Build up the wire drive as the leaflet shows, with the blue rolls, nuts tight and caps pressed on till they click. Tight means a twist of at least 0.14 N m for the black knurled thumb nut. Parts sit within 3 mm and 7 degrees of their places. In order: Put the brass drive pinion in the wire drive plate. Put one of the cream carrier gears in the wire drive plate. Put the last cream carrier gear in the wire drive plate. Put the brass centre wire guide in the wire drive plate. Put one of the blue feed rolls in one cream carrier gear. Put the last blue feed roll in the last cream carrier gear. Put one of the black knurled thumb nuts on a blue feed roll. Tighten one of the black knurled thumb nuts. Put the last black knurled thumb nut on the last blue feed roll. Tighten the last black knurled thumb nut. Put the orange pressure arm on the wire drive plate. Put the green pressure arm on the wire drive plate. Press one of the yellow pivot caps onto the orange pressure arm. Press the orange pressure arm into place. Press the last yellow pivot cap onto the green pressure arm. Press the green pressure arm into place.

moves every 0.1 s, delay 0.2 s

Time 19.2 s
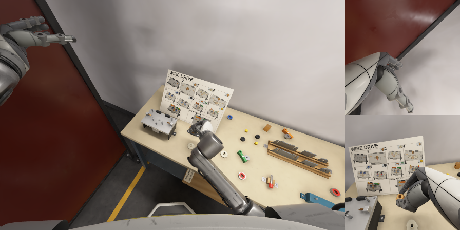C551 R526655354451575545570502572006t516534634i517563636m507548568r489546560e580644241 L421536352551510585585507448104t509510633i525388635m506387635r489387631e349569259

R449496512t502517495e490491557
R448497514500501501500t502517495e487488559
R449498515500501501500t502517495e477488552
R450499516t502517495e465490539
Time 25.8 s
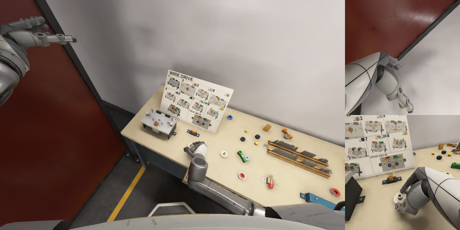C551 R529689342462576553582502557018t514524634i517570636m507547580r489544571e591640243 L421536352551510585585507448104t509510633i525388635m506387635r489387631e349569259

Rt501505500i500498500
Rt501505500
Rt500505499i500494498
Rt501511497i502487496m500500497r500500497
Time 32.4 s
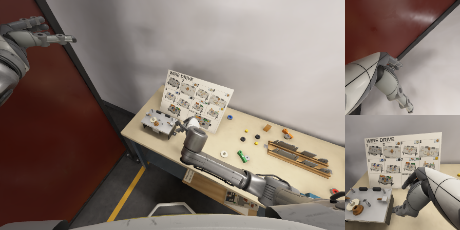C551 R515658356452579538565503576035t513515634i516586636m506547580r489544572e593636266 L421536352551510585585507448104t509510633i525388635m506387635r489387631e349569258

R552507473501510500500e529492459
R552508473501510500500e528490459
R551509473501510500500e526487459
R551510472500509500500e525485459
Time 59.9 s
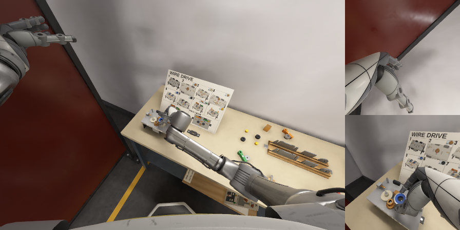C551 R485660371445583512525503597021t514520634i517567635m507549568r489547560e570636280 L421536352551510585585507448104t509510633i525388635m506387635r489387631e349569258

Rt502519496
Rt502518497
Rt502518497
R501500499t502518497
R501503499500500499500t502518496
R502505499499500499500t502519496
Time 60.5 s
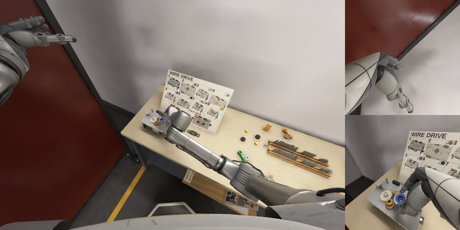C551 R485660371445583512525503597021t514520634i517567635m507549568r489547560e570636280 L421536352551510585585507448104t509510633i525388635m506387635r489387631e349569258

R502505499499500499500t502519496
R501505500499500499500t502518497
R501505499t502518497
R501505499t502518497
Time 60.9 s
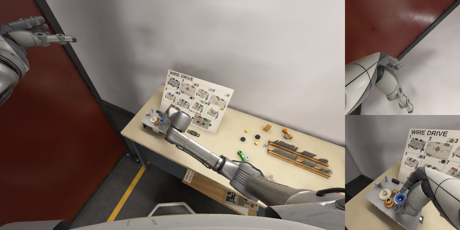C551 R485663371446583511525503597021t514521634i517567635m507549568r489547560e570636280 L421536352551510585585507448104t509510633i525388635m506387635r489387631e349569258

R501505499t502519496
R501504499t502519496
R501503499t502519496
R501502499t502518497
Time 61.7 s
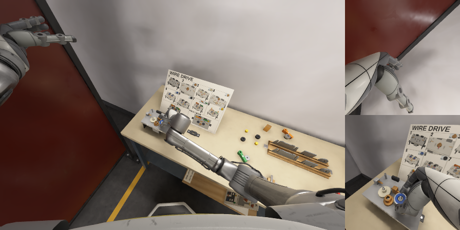C551 R485667371446584511525504597021t514520634i517567635m507549568r489547560e569637279 L421536352551510585585507448104t509510633i525388635m506387635r489387631e349569258

Rt502519496
Rt502518497i502484495
Rt501509499i501492498
R501499499t500500499i500499500
R501498499t500499500i500501500
R501497499
R501490499t500500501i500501499
R501480499500501500500t500499500
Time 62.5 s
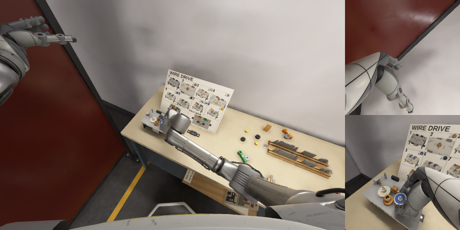C551 R485667371446584511525504597024t513518634i517569636m507549568r489547560e569637279 L421536352551510585585507448104t509510633i525388635m506387635r489387631e349569258

R509475492500504500500t499496500i500505500m500500501e504499500
R523478479500507499500t499494499i500512500m500501504r500498505e511504486
R536486469500510499500t499492499i500516500m500499507r500497507e518509472
R542493463499511498500t498491500i499515500m500500506r500497507e520510464
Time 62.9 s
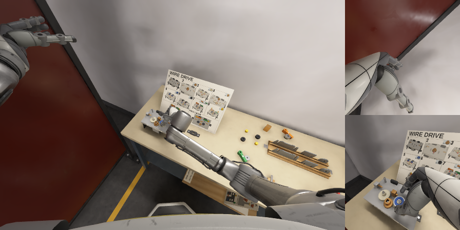C551 R488659369447584513529504596028t513516634i517572635m507549569r489547561e570637279 L421536351551510585585507448104t509510633i525388635m506387635r489387631e349569258

R545499462499511498500t498490500i499513500m500499506r500499506e521509460
R545502462499511498500t499494500m500499505e521507458
R546504462499511498500t500499500e521505456
R545504463499511498500m500499502r500500501e520503455
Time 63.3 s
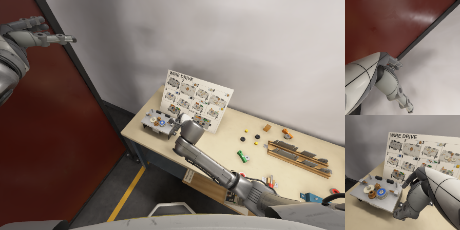C551 R505657355451585520543503590048t511505634i516591635m507548577r489543570e578640265 L421536352551510585585507448104t509510633i525388635m506387635r489387631e349569259

R546504463499511499500t500503500e520500454
R546505463499511498500m500500501e520497454
R546506463499511498500t500503500e520495454
R546506463499511498500e519492453
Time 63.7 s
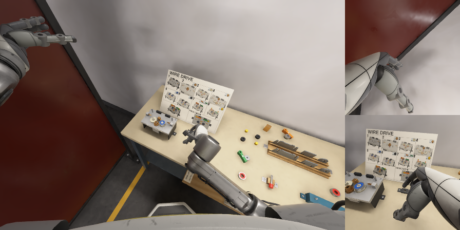C551 R523658341456586526557504582048t511506634i516593635m507547580r489543571e587642246 L421536352551510585585507448104t509510633i525388635m506387635r489387631e349569259

R546506463499511499500t500502500e519489452
R546506463499511499500e518486452
R547507464498512498500e517484453
R546507464498512498500e515481454
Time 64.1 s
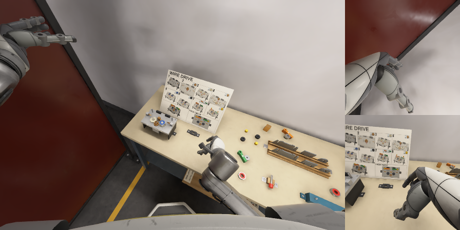C551 R542660326463587532569503572045t512508634i516593635m507547580r489543571e595638227 L421536352551510585585507448104t509510633i525388635m506387635r489387631e349569259

R546507465499511498500e515478455
R547507465499511498500e514476455
R547507465499511499500e512474457
R547506466499512499500e510472459
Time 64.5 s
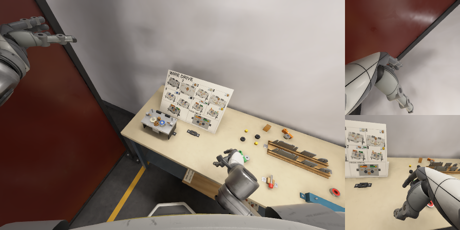C551 R561663312470589535580503561045t512509634i516593635m507547580r489543571e602630207 L421536352551510585585507448104t509510633i525388635m506387635r489387631e349569259

R546507466499512499500e508472462
R546507466498511498500e507471464
R547508466498511498500e505471466
R547507467499511499500e503470469
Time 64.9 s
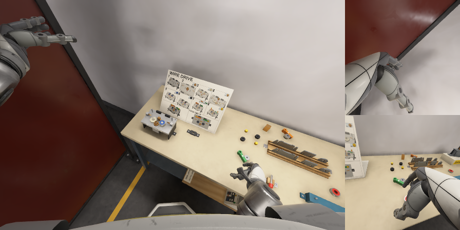C551 R580666299477589538588503547045t512509634i516593635m507547580r489543571e607618190 L421536352551510585585507448104t509510633i525388635m506387635r489387631e349569259

R547507468499512499500e502472472
R547507468498512499500e501474475
R547508468498511499500e499476478
R547508468499511499500e499476480
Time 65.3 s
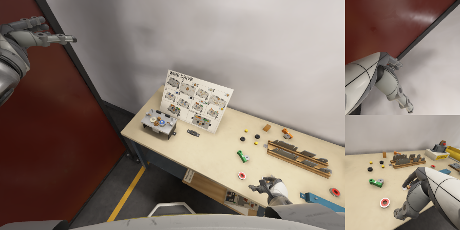C551 R600669286484591539595503532045t512509634i516593635m507547580r489543571e609606177 L421536352551510585585507448104t509510633i525388635m506387635r489387631e349569259

R548508469499511498500e499479483
R548509470498512498500e499483487
R548509471498512499500e500485490
R549509471498511499500e500487492
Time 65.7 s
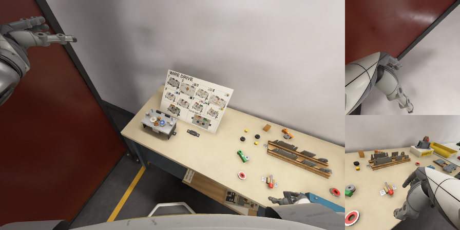C551 R620672273490592539598503517045t512509634i516593635m507547580r489543571e609595168 L421535352551510585585507448104t509510633i525388635m506387635r489387631e349569259

R549509472498511499500e501490494
R548510473498511499500e502493497
R545510477498512499500e503497501
R540510481498512499500e504501504
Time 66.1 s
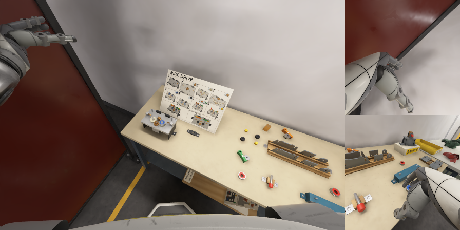C551 R640676261497593538600503501045t512509634i516593635m507547580r489543571e610589165 L421535352551510585585507448104t509510633i525388635m506387635r489387631e349569259

R531511486498511500500
R522511491498511500500
R513508495498509499500
R505504498499505499500
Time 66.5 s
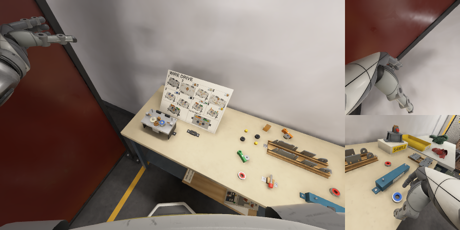C551 R656681254502593535599503486045t512509634i516593635m507547580r489543571e611589166 L421536352551510585585507448104t509510633i525388635m506387635r489387631e349569259

hold
hold
hold
hold
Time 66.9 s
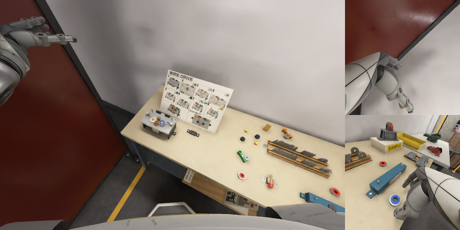C551 R658683253505594534598502479045t512509634i516593635m507547580r489543571e611592167 L421536352551510585585507448104t509510633i525388635m506387635r489387631e349569259

hold
R499500500
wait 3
R500505502t500503500i500496500
R500510504t501504500i500495500
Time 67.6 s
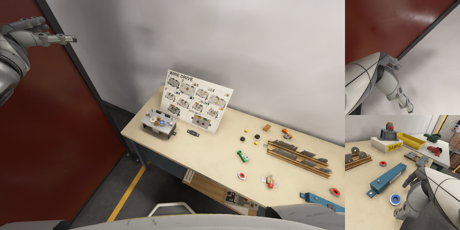C551 R658683253505594534598502479045t512509634i516593635m507547580r489543571e611592168 L421536352551510585585507448104t509510633i525388635m506387635r489387631e349569259

R500512505i500495500
R500511505t500503500i500495500e501508507
R500509504t500503500i500495500
R500507503t500503500i500495500
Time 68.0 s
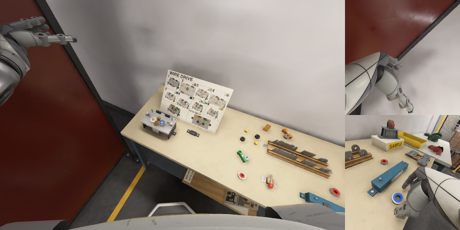C551 R658687255505594534598502479039t512512634i516588635m507547580r489543571e610595169 L421536352551510585585507448104t509510633i525388635m506387635r489387631e349569259

R500506501t500503500i500495500
R500504500i500495500
R501502500t500502500i500495500
Rt500503500i500495500
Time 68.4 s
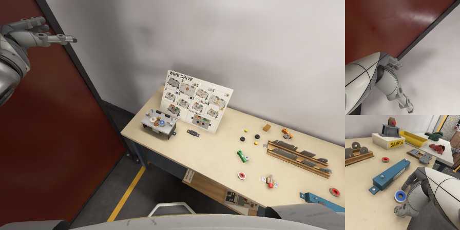C551 R658690256505594534598502479033t513515634i516582635m507547580r489543571e610598171 L421536352551510585585507448104t509510633i525388635m506387635r489387631e349569259

R500501500t501504500i500495500
Ri500495500
Rt501504500i500495500
Rt501504500i500495500
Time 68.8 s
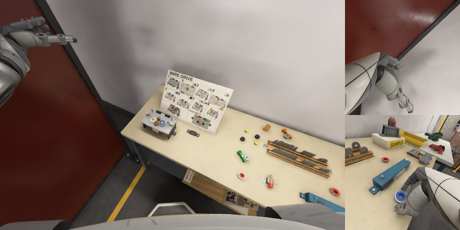C551 R658690256506594534598502479027t513519634i516578635m507547580r489543571e610599172 L421536352551510585585507448104t509510633i525388635m506387635r489387631e349569259

Ri500494500
Rt501504501i500494500
Ri500493499
Rt500501500i500498499
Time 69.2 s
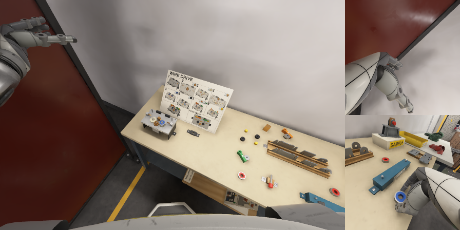C551 R658690256506594534598501479022t514523634i516575636m507547580r489543571e610599172 L421536352551510585585507448104t509510633i525388635m506387635r489387631e349569259

R499500500t500506499i500492498m500500499
R498490500t501512497i502486496m500500496r500500497
R494478502500499500500t501515497i502483496e506486494
R481471507500496500500t500510498i501490498m500500497r500500497e505484492
R466471513500493500500t500508498i501492498m500500497r500500497e502488493
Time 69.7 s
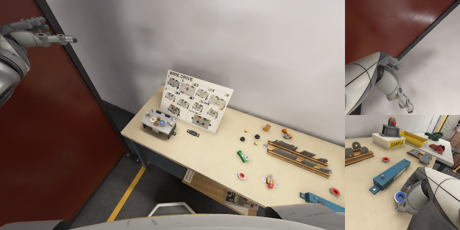C551 R657689256505594534598502479019t514524634i516571635m507547579r489543570e610598171 L421536352551510585585507448104t509510633i525388635m506387635r489387631e349569259

R455476518500492500500t500510498i501490497m500500497r500500497e498497496
R452481523500491500500t501512498i502488497m500500497r500500497e497505501
R450485525501491500500t501515497i502487496m500500497r500501497e496511505
R450487526501491500500t501516496i503485496m500500497r500501497e497515509
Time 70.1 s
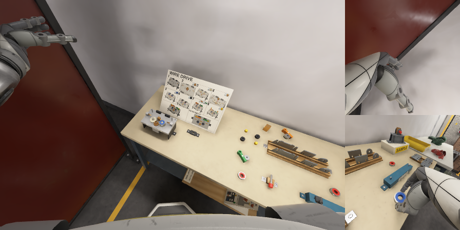C551 R645678261503594534599501487019t514524634i516571635m507547574r489543566e611593169 L421536352551510585585507448104t509510633i525388635m506387635r489387631e349569260

R450489527500491501500t501518496i502483495m500500497r500501497e497519512
R451490528500491501500t501518496m500500497r500501498e497523516
R451491529500491501500t501517496i502483495m500501497r500501498e496525519
R451491529500491501500t501517496r500501499e494528522
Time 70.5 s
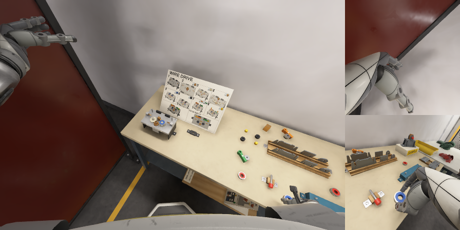C551 R625672272499594534600501499018t514525634i517571635m507547571r489544562e610599172 L421536352551510585585507448104t509510633i525388635m506387635r489387631e349569259

R451491529501491501500t501517496r500501499e493530525
R451492529501491501500t501517496e491531528
R452493530500491501500t501517496e489532531
R452493530500490501500t501517496e486532535
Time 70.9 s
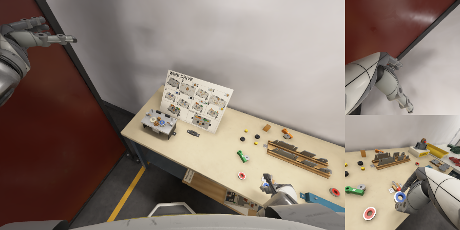C551 R604668284495594534599501512019t514525634i516571635m507548568r489546560e607611181 L421536352551510585585507448104t509510633i525388635m506387635r489387631e349569259

R452493530500490501500t501517496e485533537
R453493530500491500500t501517496e482531539
R453493531500491500500t501517496e480529542
R453494531500491501500t501517496e478527543
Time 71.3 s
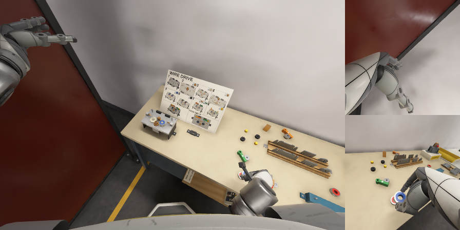C551 R584665296490594533597501525019t514525634i516571635m507548568r489546560e601625194 L421536352551510585585507448104t509510633i525388635m506387635r489387631e349569259

R453494532501491501500t501517496e477525544
R453493531501491501500t501517496e476522544
R453493531500491501500t500517496e474518545
R454494532500491501500t500517496e473515545
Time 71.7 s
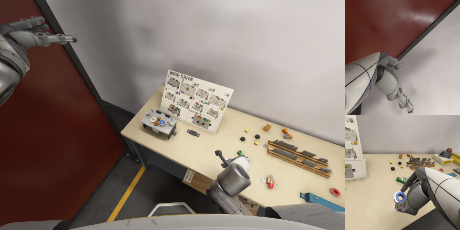C551 R566663308487594532594501535019t514525634i516571635m507548568r489546560e592636212 L421536352551510585585507448104t509510633i525388635m506387635r489387631e349569259

R454494532500491501500t500517496e473512545
R454494532500491501500t500517496e473510544
R454494532500491501500t500517496e472507543
R455494532500491501500t500517496e473504542
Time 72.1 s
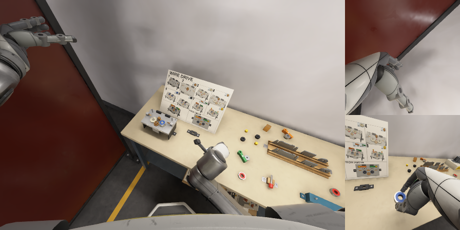C551 R544661323483594530588501548019t514525634i516571635m507548568r489546560e581643230 L421536352551510585585507448104t509510633i525388635m506387635r489387631e349569259

R455494532501491501500t500517496e473501541
R455495533501491501500t500517496e473499540
R455495533501491501500t500517496e472496540
R455495533500491501500t500517496e473494539
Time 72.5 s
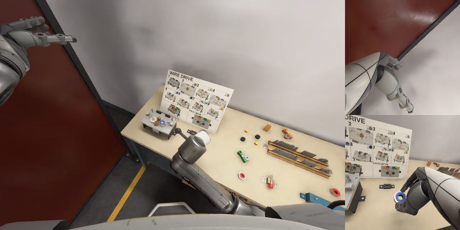C551 R525659337479594528581501558019t514525634i516571635m507548568r489546560e570645248 L421536352551510585585507448104t509510633i525388635m506387635r489387631e349569259

R455495533500491501500t500517496e473491538
R456496533501491501500t500517496e473489537
R456497534501491501500t500517496e473487536
R456497534501492501500t500517496e473485536
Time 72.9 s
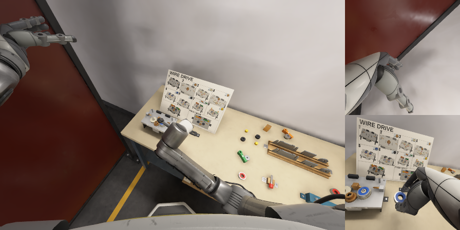C551 R505657350475594524573501568019t514525634i516571635m507548568r489546560e558642264 L421536352551510585585507448104t509510633i525388635m506387635r489387631e349569259

R456498533501492501500t500517496e479481541
R457500533501491501500t500517496e485478543
R463502530500491501500t500517496e488478539
R470503525500491502500t500517496e494479535
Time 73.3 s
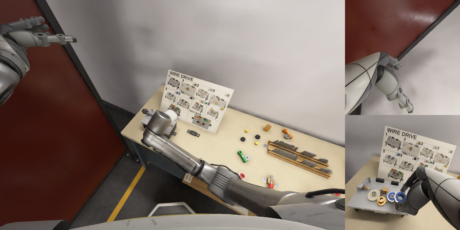C551 R486657365473594522564501576019t514525634i516571635m507548568r489546560e548636280 L421536352551510585585507448104t509510633i525388635m506387635r489387631e350569259

R479506518500491502500t500517496e499485525
R489508511501492501500t500517496e501491514
R496506504t499517495e501497506
Rt499517495
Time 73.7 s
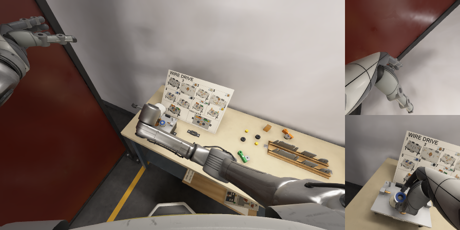C551 R472658375470594518554501584019t514525634i516571635m507548568r489546560e544628293 L421536351551510585585507448104t509510633i525388635m506387635r489387631e350569258

R502500499t499517496
R502500499500500501500t499517496
Rt499517496
Rt499517496
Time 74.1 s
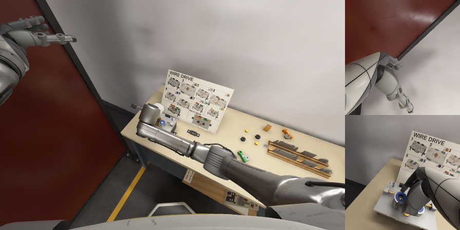C551 R470660377469593517551501586019t514525633i516571635m507548568r489546560e545627295 L421535351551510585585507448104t509510633i525388635m506387635r489387631e349569259

R501501500t499517496
R502504500501500500500t499517496
R502506500501500499500t499517496
R502506500t499517496
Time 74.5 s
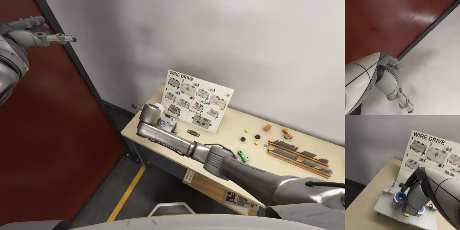C551 R471661377468593517551501586019t514524634i516571635m507548568r489546560e545627295 L421536351551510585585507448104t509510633i525388635m506387635r489387631e350569259

R501505500t499517496
R501505499t499517496
R501505499t499517496
R501504499t499517496
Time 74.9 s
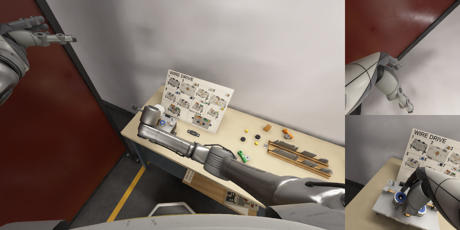C551 R471663377469594518551500586019t514524634i516571635m507548568r489546560e545628294 L421536351551510585585507448104t509510633i525388635m506387635r489387631e350569259

R501503499t499517496
R501502499t499517496
R501502499t499517496
R501502499t499517496
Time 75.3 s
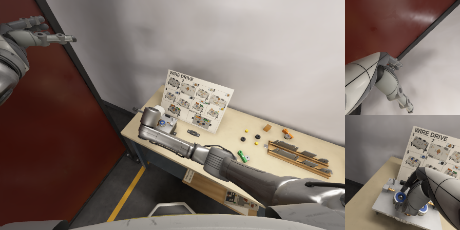C551 R471666377469594518551500586019t514524634i516571635m507548568r489546560e545628294 L421536351551510585585507448104t509510633i525388635m506387635r489387631e350569259

R501502499t499517496
Rt498517496
Rt498517496
R501500499t498517496
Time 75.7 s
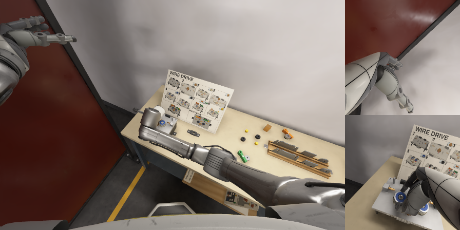C551 R471667377469594518551500586019t514525634i516571635m507548568r489546560e545628293 L421535351551510585585507448104t509510633i525388635m506387635r489387631e349569259

Rt498513498i502487497
R501499499t500504499i501496499
Rt500499500i500501500
R501498499
R501496499i500501500
R501491499t500499500
R501486499t500497500i500502500
R501480499t499494500i500508500m500499504r500499503
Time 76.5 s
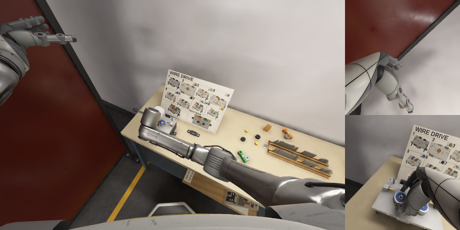C551 R471666377469594518551500586022t514523634i516573636m507548568r489546560e545628293 L421536351551510585585507448104t509510633i525388635m506387635r489387631e350569259

R501478499t499496500i500508500m500498507r500498506
R501485499t500499500m500498508r500498508e500495506
R501494499m500500507r500499506
Rt500502501m500501505r500499505
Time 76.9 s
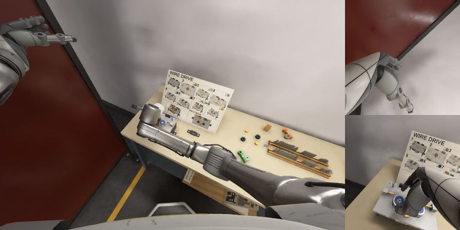C551 R471659377469593518551500586029t513518634i516580636m507547572r489545563e544627294 L421535351551510585585507448104t509510633i525388635m506387635r489387631e350569259

hold
Rt500501500m500500502
hold
R501498498
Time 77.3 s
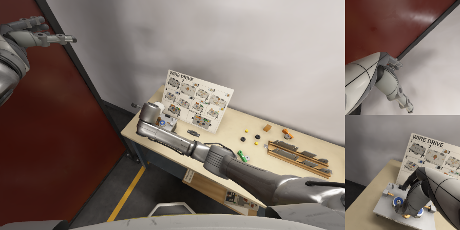C551 R471658377469594518551500586028t513520634i516581636m507547579r489543571e545627295 L421536351551510585585507448104t509510633i525388635m506387635r489387631e350569258

R502498498
hold
hold
hold
Rt500499500i500502500m500500501
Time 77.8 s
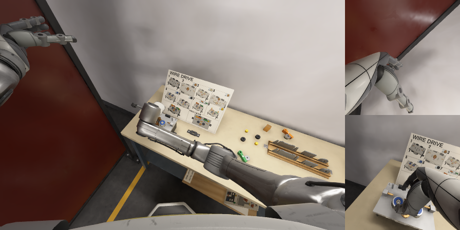C551 R471658377469594518551500586028t514520634i516581636m507547580r489543571e545627295 L421536351551510585585507448104t509510633i525388635m506387635r489387631e350569258

Rt499493501i502510501m499501512
Rt497482502i505520502m498514536
Rt496476500i506522500m499546550
Rt497478498i506517499m501560540
Ri505511497m502548517
Rm501526502
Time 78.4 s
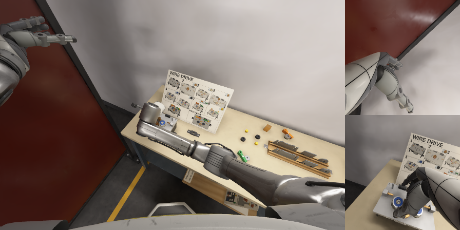C551 R471658377469594518551500586062t511503636i521601637m505561618r489543571e545627295 L421536351551510585585507448104t509510633i525388635m506387635r489387631e350569258

hold
Rm500504500
R506496496500499499500t501505501i500494501m500494500
R514490492499498498500t501508501i500490501m500490500
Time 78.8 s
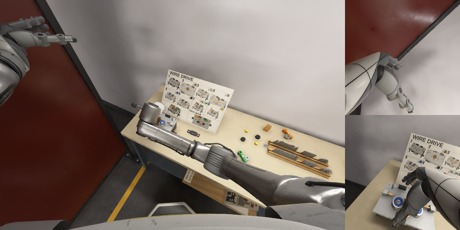C551 R471658377469594518551500586104t509490633i526612634m507612635r489543571e545627295 L421536351551510585585507448104t509510633i525388635m506387635r489387631e350569259

R526488486499497498500t502511501i500488501m500488500
R539492480499497497500t502510500i500489500m500490500
R549497477498497497500t501509500i500489500m500490500e544510488
R554501476498497497500t501509500i500489500m500489500e552506489
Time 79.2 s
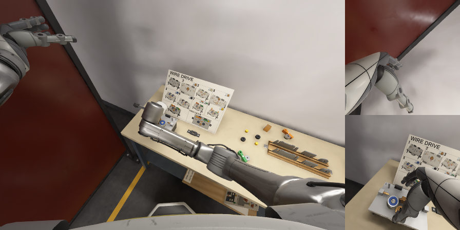C551 R476655374471594516548500588088t510498634i526602636m507603635r489543571e550629294 L421536351551510585585507448104t509510633i525388635m506387635r489387631e350569258

R555503477498496497500t501509500i500496500m500495500e553504487
R556505478498496496500t500502500i500497500m500495500e551503482
R556505479498496496500t500502500e549502479
R557506479498497497500t500499500i500499500m500499500e550499477
